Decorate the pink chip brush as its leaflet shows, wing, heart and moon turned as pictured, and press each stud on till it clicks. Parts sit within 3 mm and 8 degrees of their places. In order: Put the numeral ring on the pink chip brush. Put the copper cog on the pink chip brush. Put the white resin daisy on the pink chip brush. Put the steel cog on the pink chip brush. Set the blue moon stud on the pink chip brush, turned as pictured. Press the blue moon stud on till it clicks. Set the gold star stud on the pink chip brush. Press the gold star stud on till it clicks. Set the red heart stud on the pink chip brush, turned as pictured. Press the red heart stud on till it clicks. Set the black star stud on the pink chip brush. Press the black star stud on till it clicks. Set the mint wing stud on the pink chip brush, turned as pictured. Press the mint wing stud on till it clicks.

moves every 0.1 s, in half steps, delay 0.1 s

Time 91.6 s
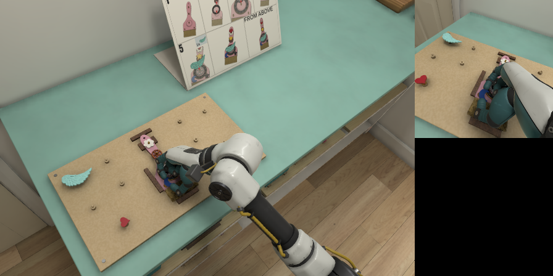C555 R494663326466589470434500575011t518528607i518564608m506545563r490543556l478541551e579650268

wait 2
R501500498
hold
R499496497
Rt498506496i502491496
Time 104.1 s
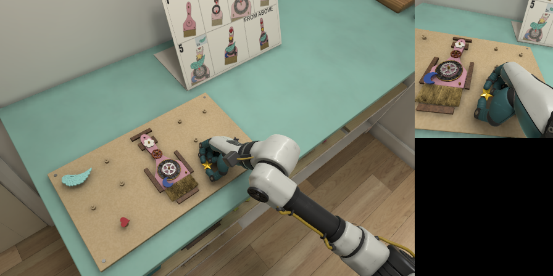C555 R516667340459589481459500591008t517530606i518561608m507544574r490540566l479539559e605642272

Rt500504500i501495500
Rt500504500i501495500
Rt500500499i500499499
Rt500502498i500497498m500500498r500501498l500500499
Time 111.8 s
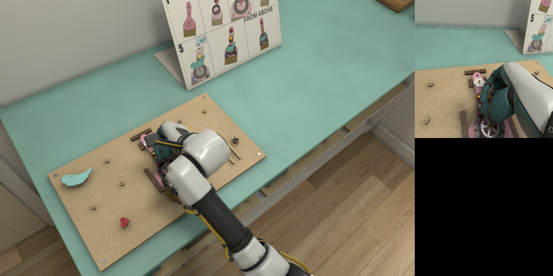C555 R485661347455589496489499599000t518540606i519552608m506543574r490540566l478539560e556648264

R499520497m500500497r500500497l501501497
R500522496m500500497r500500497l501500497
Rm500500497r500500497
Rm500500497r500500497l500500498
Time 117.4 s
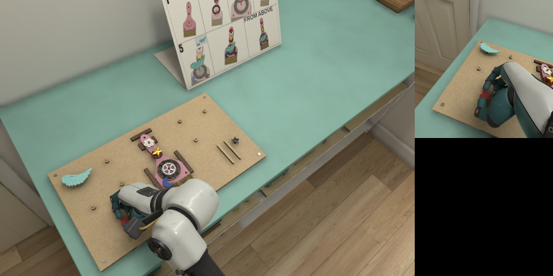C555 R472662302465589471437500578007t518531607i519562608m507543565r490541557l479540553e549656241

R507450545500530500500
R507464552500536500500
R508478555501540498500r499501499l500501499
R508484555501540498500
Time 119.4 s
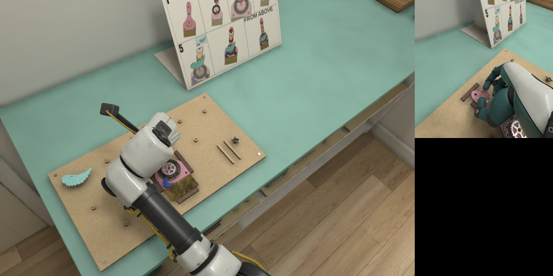C555 R479658355462589524554501584007t518531607i519562608m507544563r490542556l478542551e533637262

hold
hold
hold
R501498498
R499502497500504500500
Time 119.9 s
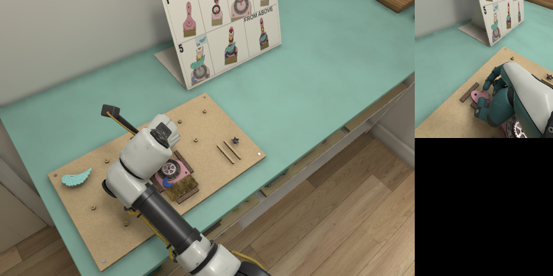C555 R479658356462589525555500584007t518531607i519562608m507544563r490542556l478542551e533637262

R499506497
R500506496
R502506497
R501504498
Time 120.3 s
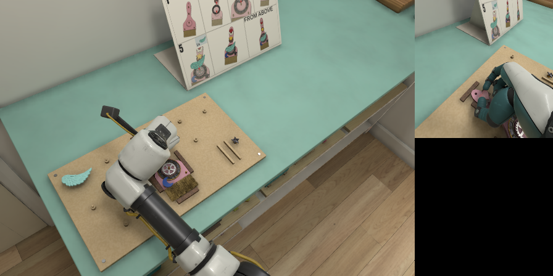C555 R479660355463589525556500583007t518531607i519562608m507544563r490542556l478542551e533638262

R499502497
hold
hold
R501496498t499503498i500495498
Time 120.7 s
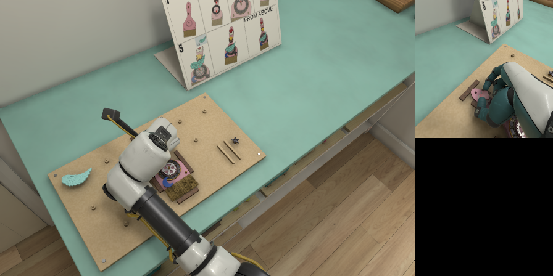C555 R479661355462589525556500583007t518531607i519562608m507544563r490542556l478542551e533638262

Rt501500500i500499500
Rt500498500i500502500
Rt500495501i500505500
Rt499493500i499508499m500499503r500499502l500499501
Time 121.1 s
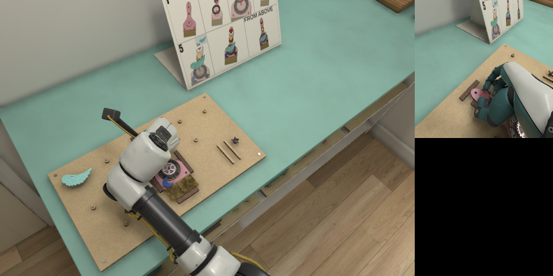C555 R479661356462589525556500583009t519530607i518562609m507544563r490542556l478542551e534638262

Rt499496499i499505499m500499506r501497503l501497503
Rt499499499m500499508r500498506l500499504
Rr500499504l500499503
Rm500500505r500500503l500501504
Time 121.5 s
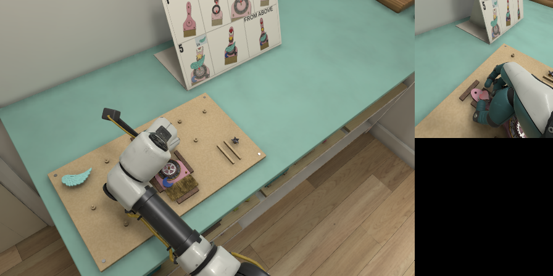C555 R479662356462589525556500583016t517525606i517569608m507543570r490540560l478540554e534638262

Rr500500502l501499504
Rm499500503r500500502l501499504
Rr500500502
Rr500500502
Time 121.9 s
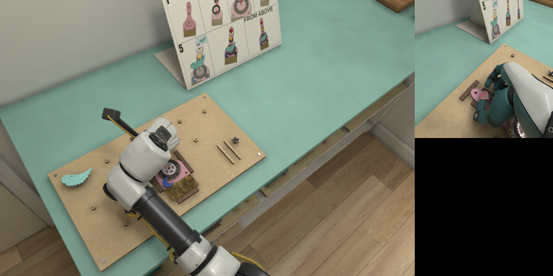C555 R479661356462589525556500583016t517525606i517569608m506543574r490540563l479539559e534638262

Rr500500502
R500492496
R500488496t500502500
R502488494t500503499i500498499m500500499
R503492492t500502500i500497500m500501500
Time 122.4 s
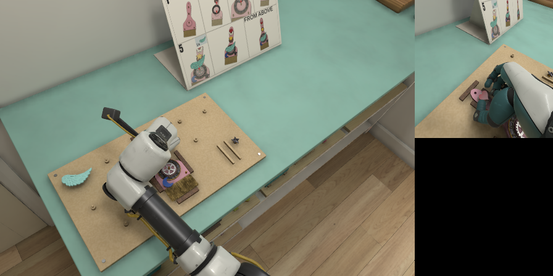C555 R479661355463589525556500583015t517526606i517569608m506543574r490540565l479539559e533638262

Rt500501500i500498500m500500499
R500496496t500503499i500496499m501500497r500501498l500500498
Rt499500500i500499500m501500500r500501500l501500500
Rt500502499i500497499m500500499r500501499l500500499
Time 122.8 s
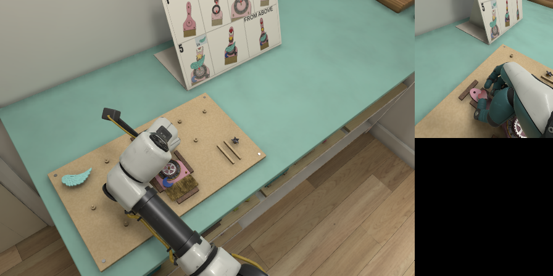C555 R480660355462589525556500583010t517529606i518565607m507543572r490541565l479539559e534638261

Rt500503501i500496501m500500502r500500502l500500501
hold
Rt500503501i500496501
Rt500503500i500495500
Ri500495500
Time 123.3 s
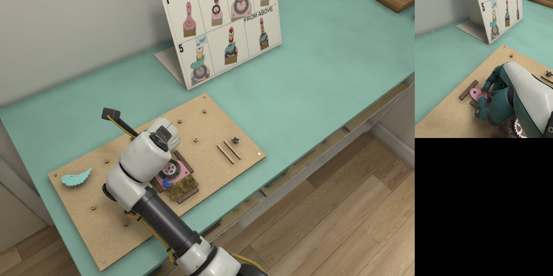C555 R480660355462589525556500583005t517532607i518561608m507543574r490540566l478539559e534638261

Rt501500500i501495500
Rt501497500i501495500
Rt500497500i501495500
Rt500501499i500499499
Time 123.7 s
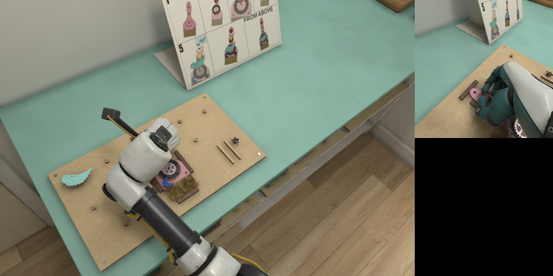C555 R480660355462589525556500583001t518533606i519555608m507543574r490540566l478539559e534638261

Rt500505499i500498498m500500499r500500498l501500499
Rt500505500i500498500m500500501r500499500l501500500
Rt500504501r500499500
Rt500504501r500500501l500500501
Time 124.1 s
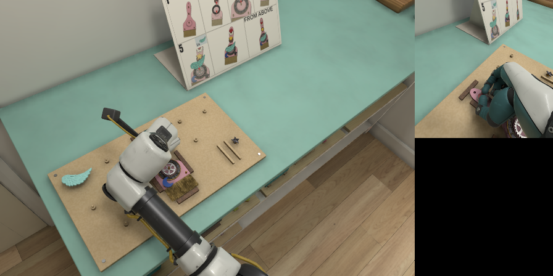C555 R480660355462589525556500583000t518536606i519552608m507543574r490540566l479539559e534638261

R499498497t500504500
R499504497t500505500
R499508497t500505500
R502510497t500502498i501497498m500501499r500500499
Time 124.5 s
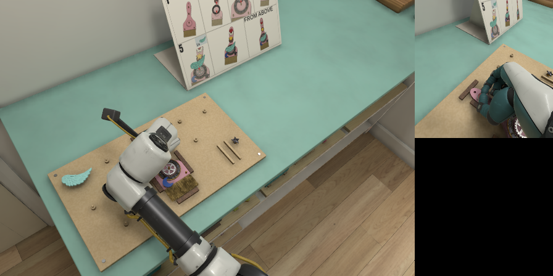C555 R479661355462589525556500583000t518540607i519552608m507543575r490540566l479539560e534638261

R502514497t500503498i501495497m500500497r500500497l500500498
R501518498t500504497i501494497l501500497
R501518498m500500497r500500497
R502522497m500500497r500500497l501501497
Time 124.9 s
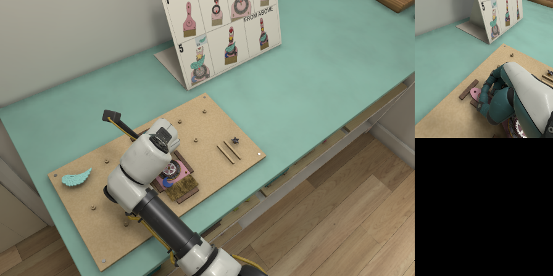C555 R479661355462589526556500583000t518540605i520551607m507543572r490540564l479539558e534638261

Rm500500497r500500497
R500522496
Rm500500497r500500497l500500498
hold
hold
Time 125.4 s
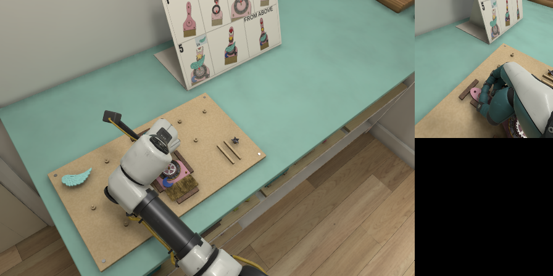C555 R479662355462589526556500583000t519539605i520550607m507543567r490540559l479540554e534638261

R502504497t500506498i501495498m500500497r500501498l500501498
R507488497498498496500
R526468500499488497500m500500497l500501498
R548450502500476500500m500501499
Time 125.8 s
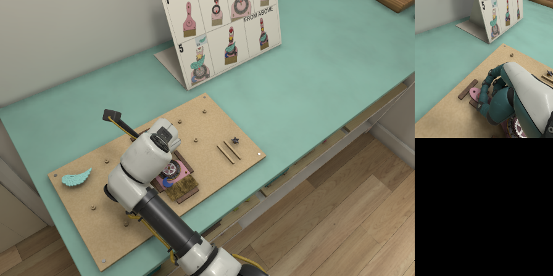C555 R481660355462590524554500584000t518540606i521550607m507543564r490541557l479541552e535639262

R567454502500466500500t500501499i499499498m500500502r500500501l500500501
R572468503500462500500t499492501i497509500m500500506r500498503l501498503
R571484504500460500500t499487501i497517500r499500505l500499505
R570488506500460500500i497517501m500500506r500500505l500499504
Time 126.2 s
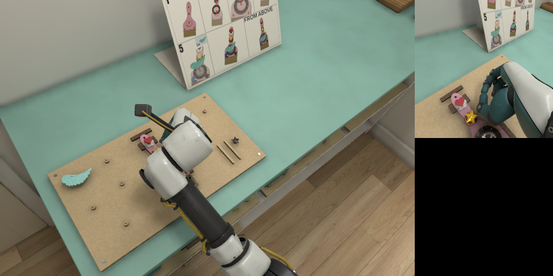C555 R493654356458589515534500594000t518537606i520555607m507543568r491540559l479540554e547644265

R571490507501460498500t500491501i498510500m499500506r500500504
R572492506501462498500t500496500r500500502l500500502
R572496506500462500500r500500502
R571496504500460500500r500500502l500500502
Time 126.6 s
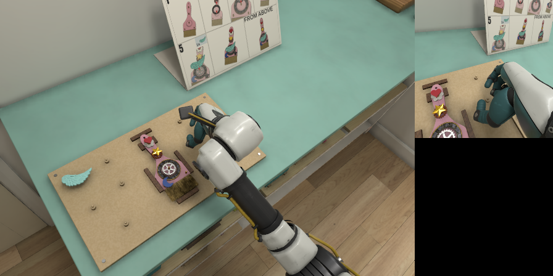C555 R507653357456590504507499600015t517526607i517568607m506543574r490540564l478539557e569646272

R571498504498460499500
R571502504498460499500
R571504504499460502500l501500501
R568508505499462502500
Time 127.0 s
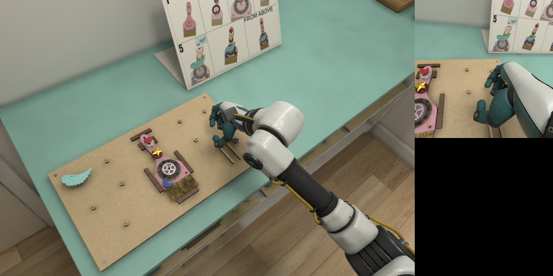C555 R524654358458590489475500597015t517525607i517568607m506543574r490540566l478539559e604633281

R565516506500464500500
R559524504500468500500
R541530502500478500500
R521532501500488500500
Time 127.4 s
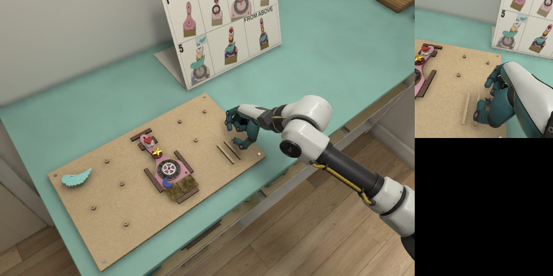C555 R534658358461590481456500590015t517525607i517568607m506543574r490540566l479539559e617621284

R506522499
hold
hold
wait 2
R501506503499500502500
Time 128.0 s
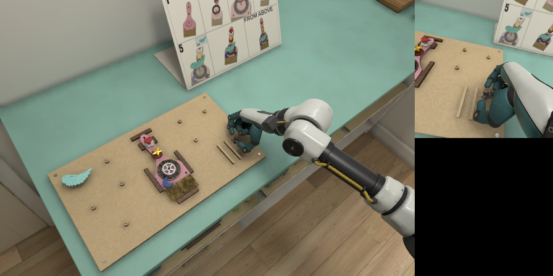C555 R536662359462590480453500588015t517525607i517568607m506543574r490540566l479539559e618621284

R499516509498500503500
R498522506
R498520499
R499512497
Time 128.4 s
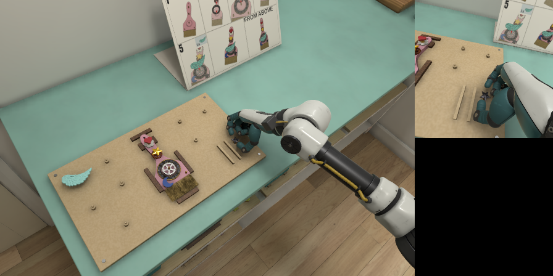C555 R536666360461589478453500588015t517525607i517568607m506543574r490540566l479539559e615624283

hold
hold
Rt500505500i500495500
hold
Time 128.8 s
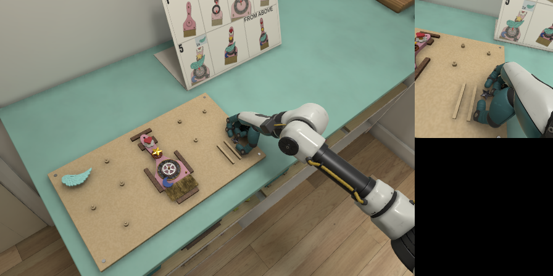C555 R536667360461589479453500588015t517525607i517568607m506543574r490540566l479539559e614625283

hold
Rt500502500i500495500
hold
Rt500502500i500495500
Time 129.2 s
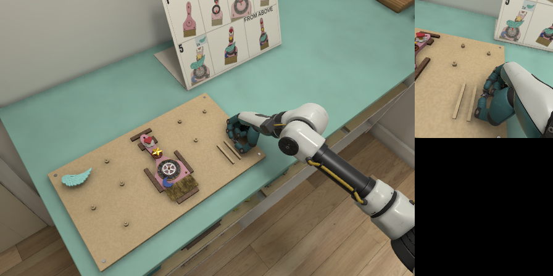C555 R536667360461589479453500588007t517531607i518562608m506543574r490540566l479539559e614625283

Rt500503500i500495500
Ri500495500
Rt500503500i501495500
Rt500499499i500499499
